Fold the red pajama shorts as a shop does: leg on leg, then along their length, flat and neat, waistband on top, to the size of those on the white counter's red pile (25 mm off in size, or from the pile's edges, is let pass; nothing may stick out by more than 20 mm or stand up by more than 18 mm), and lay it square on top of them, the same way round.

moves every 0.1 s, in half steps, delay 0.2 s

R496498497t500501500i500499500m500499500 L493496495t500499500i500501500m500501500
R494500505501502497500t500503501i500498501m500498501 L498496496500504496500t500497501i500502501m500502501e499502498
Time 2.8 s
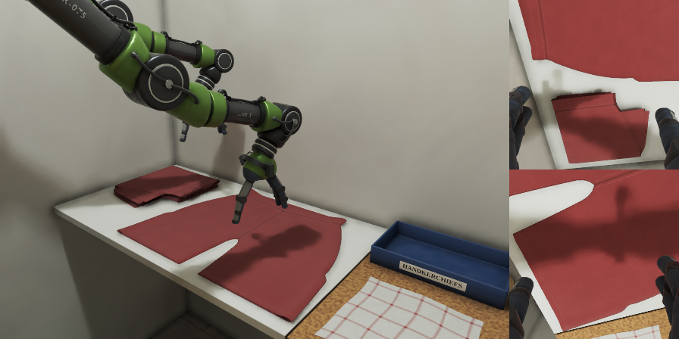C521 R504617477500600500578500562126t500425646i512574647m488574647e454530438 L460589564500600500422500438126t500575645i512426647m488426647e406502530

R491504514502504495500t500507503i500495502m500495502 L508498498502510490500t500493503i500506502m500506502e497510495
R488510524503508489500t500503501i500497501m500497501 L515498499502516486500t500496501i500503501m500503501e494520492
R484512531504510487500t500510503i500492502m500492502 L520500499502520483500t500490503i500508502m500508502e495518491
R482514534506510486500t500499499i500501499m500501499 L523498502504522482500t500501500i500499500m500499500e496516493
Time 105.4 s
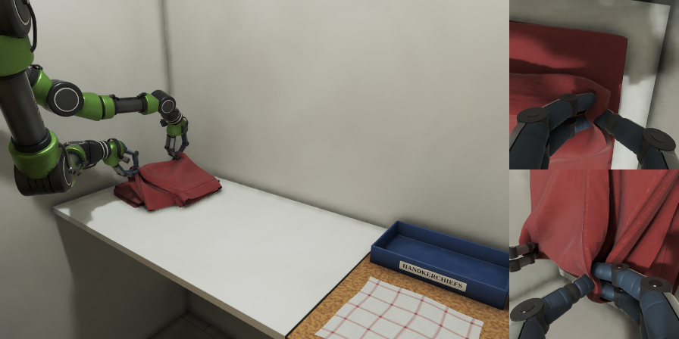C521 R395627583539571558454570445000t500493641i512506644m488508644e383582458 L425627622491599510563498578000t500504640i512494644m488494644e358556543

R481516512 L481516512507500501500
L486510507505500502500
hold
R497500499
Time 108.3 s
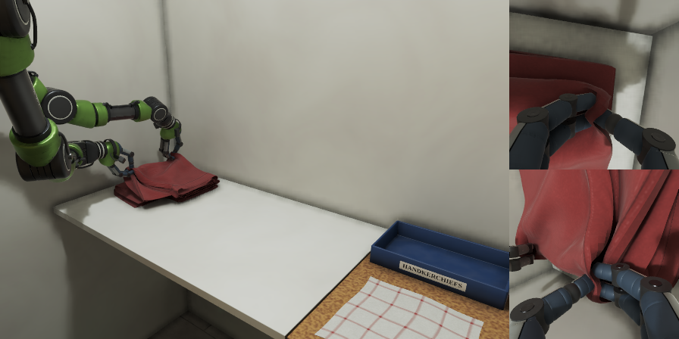C521 R388629591537573557454568444000t500493641i512506644m488508644e380578468 L419629630492597523562487578000t500504640i512494644m488494644e353561542

R493504508 L492504506508500498500
R494508505 L492508506
R494510505499500503500 L492510506506500499500
R494512505 L492512506507500501500
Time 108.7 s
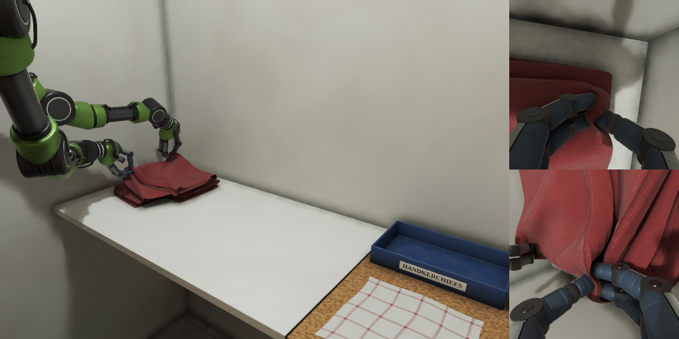C521 R387630592537573558454568443000t500493641i512506644m488508644e379576470 L417630631493596526562484577000t500504640i512494644m488494644e352562541

R494512505 L492512506
R495514503 L493514504505500502500
R495514503 L493514504504500500500
R495514503501498502500 L492514502504500500500
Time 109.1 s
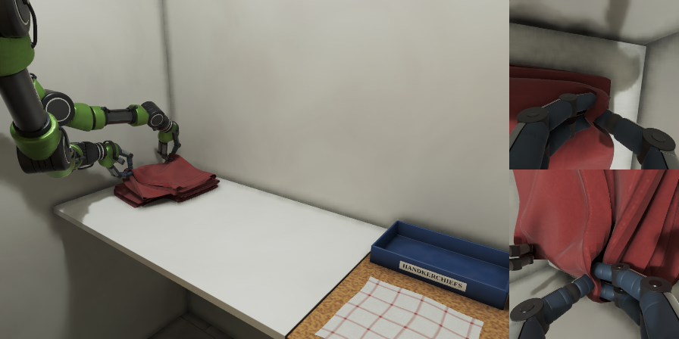C521 R386632594536574557453567443000t500493641i512506644m488508644e378575472 L416632633493595529562481576000t500504640i512494644m488494644e352562541

R495514503 L492514502504500500500
R495514503 L494514501505500502500
R495512503499500503500 L494512501
R496512502 L496512500
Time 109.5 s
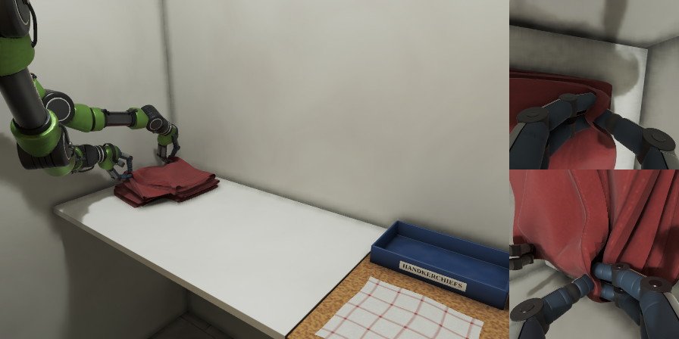C521 R385635594535574558453567443000t500493641i512506644m488508644e377573475 L415635634493595531562480576000t500504640i512494644m488494644e351562541

R496510502 L496510500503500501500
L496506500
hold
hold
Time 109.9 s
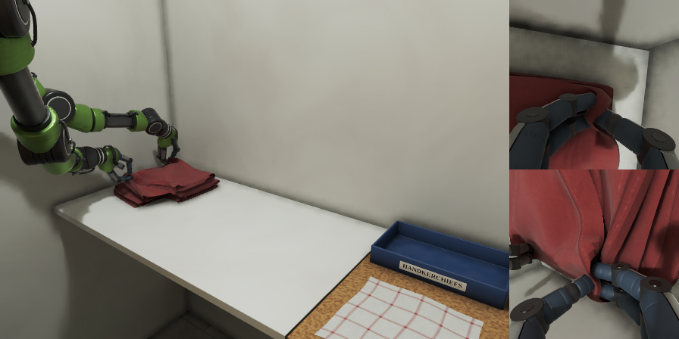C521 R384637595535574557453567442000t500493641i512506644m488508644e377571477 L415637635492594533562479576000t500504640i512494644m488494644e352562542

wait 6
R498500496
R495500494502500499500
R493500490504500498500
R490500489 L496502497
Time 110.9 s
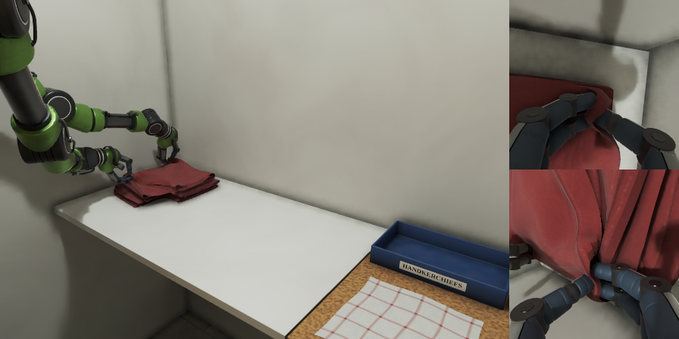C521 R384638595535574557453566442000t500493641i512506644m488508644e376571478 L414637635492594533562478576000t500504640i512494644m488494644e352561542

R489498488504500498500
R487498489504500498500
R489500488
R489500488m500479489
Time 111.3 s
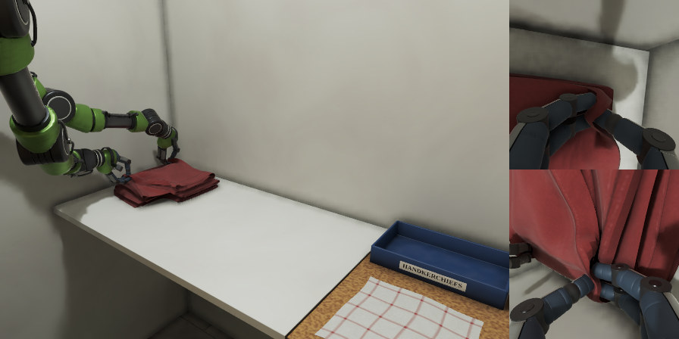C521 R383638594535573558453568443000t500493641i512506644m488508644e376571477 L414637635492594533562478576000t500504640i512494644m488494644e352561542

R491500491502500499500
Li500519490
R495500494
Rt500523486
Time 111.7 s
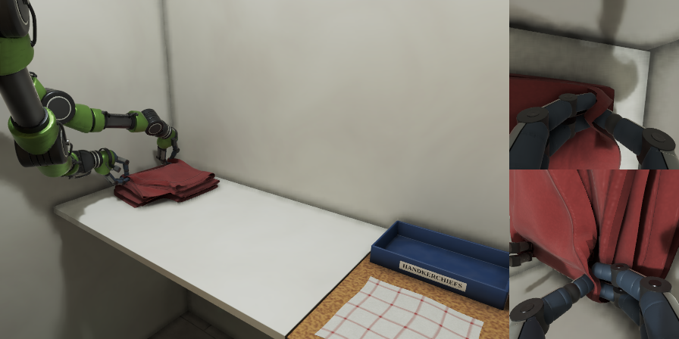C521 R382638593536572559454569444000t500493642i512506644m488508644e376572476 L414637635492594533562479576000t500504640i512494644m488493644e352562542

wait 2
Ri500482490
R495498496 L500500500t500480488i500518490m500519490
R498494496t500516491i500488494m500486493 L505494504502500499500t500487493i500512494m500513494
R500490500t500501500i500501500m500499499 L509488509504500498500t500502501i500500499m500500499
R503488501t500491503i500510502m500508501 L511488508504500495500t500514505i500490502m500490502
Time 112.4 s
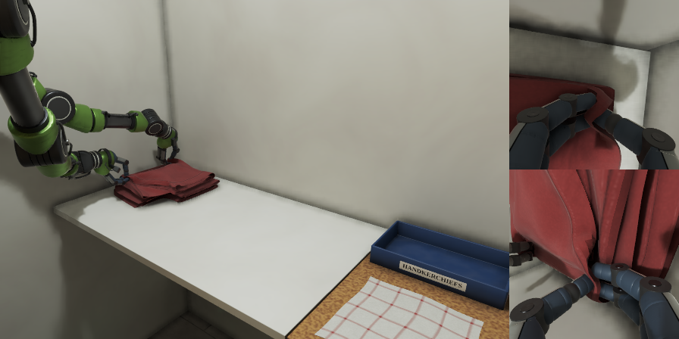C521 R382638593536572560454569445000t500493642i512506644m488508645e375572476 L414637635492594533562479576000t500504640i512494644m488493644e352562542

R503488501t500490504i500511503m500510502 L511488508t500515505i500490502m500491502
R504488500t500487503i500514502m500513502 L507492505504500495500t500518504i500487502m500487502
R505486502t500493501i500507501m500508501 L504492503t500508501i500494501m500490502
R504488500501498502500t500495500i500505500 L503494501504500498500t500506500i500493500m500488501
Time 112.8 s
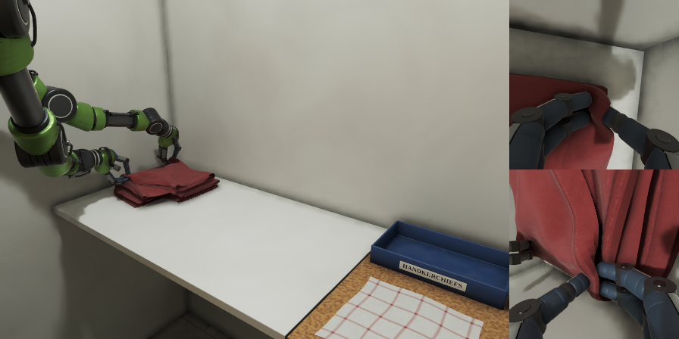C521 R382637594536572560454569444010t500486645i512513646m488513645e376572475 L416636636493594534562477575010t500514644i512487646m488487645e353560543

R502490499t500499500 L503494501504500498500t500503500i500496500m500489501
R500492496502498504500i500501500 L504494503505500497500t500505500i500494500m500488500
R496492493 L503494501t500504500i500495500m500491500
R495494489504500503500 L503496501504502498500t500504500i500495500m500492500
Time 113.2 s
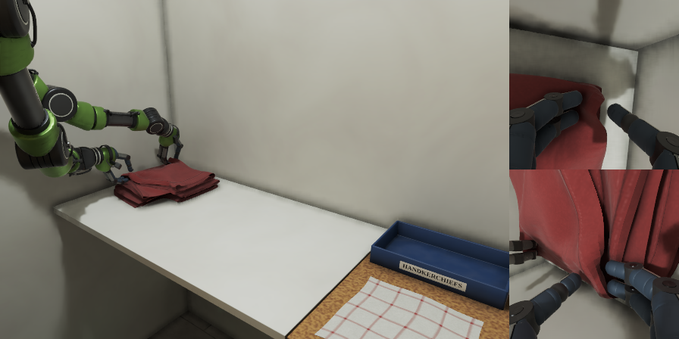C521 R383635594535572560454569444026t500478646i512521647m488521647e377573474 L417635637495593536561475575030t500523645i512478646m488475647e353560543

R492494488504498503500 L503496501504502498500t500503500
R491494487 L502496499m500496500
R491494487502498504500t500499500i500501500m500501500 Lm500498500
R494496483502498504500 Lm500500501
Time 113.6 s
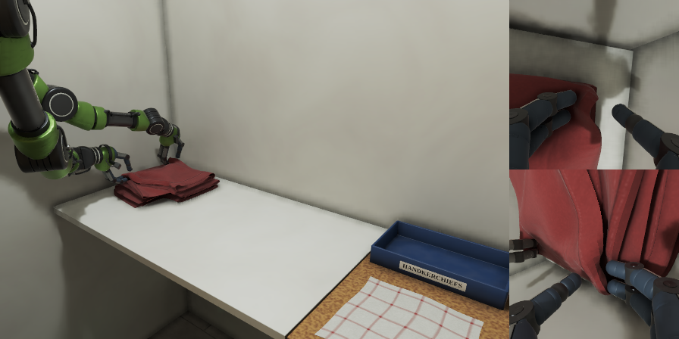C521 R382634593534572561453569445026t500478646i512521647m488521647e377575472 L417635638496593538561473574040t500528646i512473646m488468647e353559544

R495494482501498506500 Lm500501500
R497494481i500501500m500501500 Lm500502500
R499494480500498504500t500498500i500502500m500502500 Lm500503500
R503492480500498504500 Lm500503500
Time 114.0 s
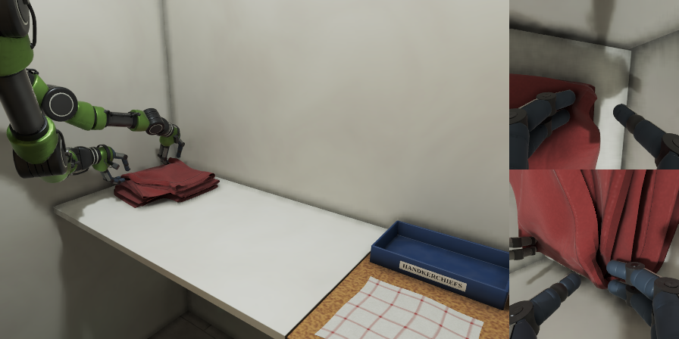C521 R380634591532572562452568445028t500477646i512522647m488522647e378577468 L418635638496592538561472574042t500529646i512472647m488467647e353559544

R505492479i500501500m500501500 Lm500503500
R505492484 Lm500503500
R502494490501500502500 Lm500503500
Lm500503500
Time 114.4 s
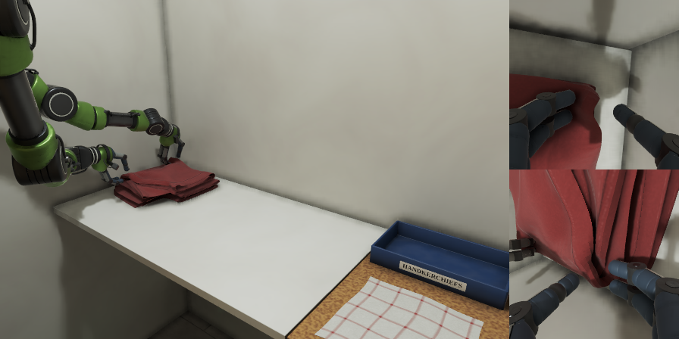C521 R381633588529573562451567444031t500475646i512523647m488523647e379579464 L418635638496592538562472574041t500529646i512472647m488470647e353559544

hold
hold
R501494497501498497500 L498492496m500502500
R501490497499496494500t500501500i500499500m500499500 L498490496t500499500
R503484496496494488500 L498486496502500499500i500501500
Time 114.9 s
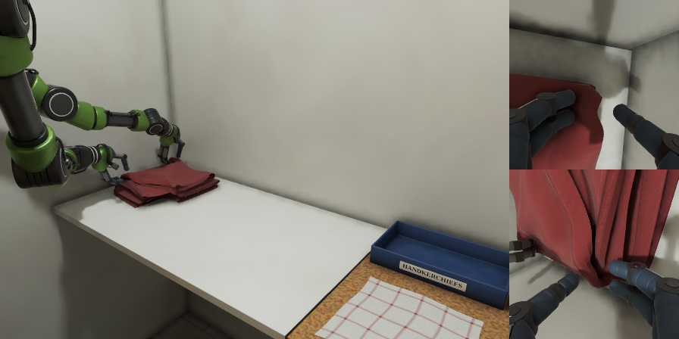C521 R381632587528573562450567444031t500475646i512523647m488523647e380580463 L418635638496592538562472574040t500529646i512472647m488472647e353559544

R503482496497494486500 L499486498
R503478496496492484500 L499482498t500496499i500503499m500503499
R504478498498490483500t500501500 L502482499502500499500t500499500i500500501m500501500
R507478501498488483500 L502482499t500496499i500503499m500503499
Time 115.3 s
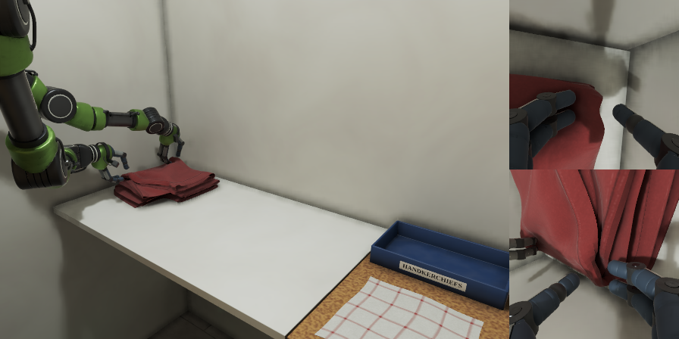C521 R381630587530572562455568442030t500476646i512523647m488523647e380580462 L417634638497592539561471573039t500528646i512472647m488473647e353561543

R512478505499488485500 L503482501501500497500t500499500i500502500m500501500
R516480510499486489500 L503482501503500496500t500495499i500504499m500503499
R519482515501484493500 L504484503t500500501i500501501m500501501
R523486519503482496500 L506486504503500496500t500496499i500503500m500503500
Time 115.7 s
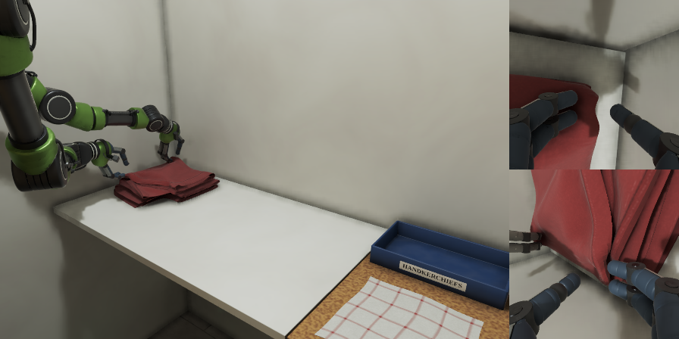C521 R382627588533570563466571439029t500477646i512523647m488523647e380581461 L418631639497592539561470573033t500525645i512475646m488475646e352561542

R524488521504482498500 L507486505t500501501i500500501m500500501
R524490521504482500500 L507488505501502497500
R523492519504484503500 L507490505501502497500t500501500i500501500m500500501
R521492519503486501500 L506490504i500501500
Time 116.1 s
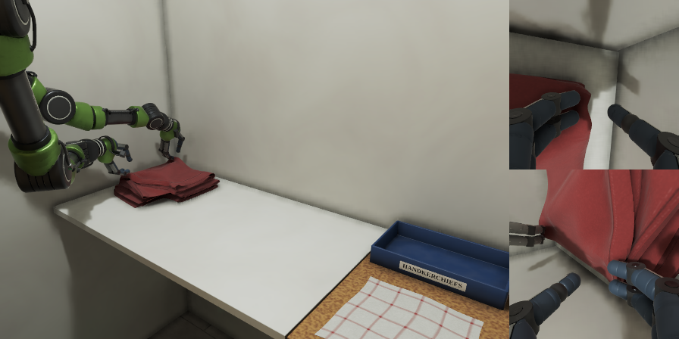C521 R385625591530569567474573437029t500477646i512523647m488523647e383582460 L419629640499591541561468573028t500523645i512477646m488477646e352561542

R519494515503488501500 L505490504501500497500m500501500
L503492501t500500501
L500494500502500499500
hold
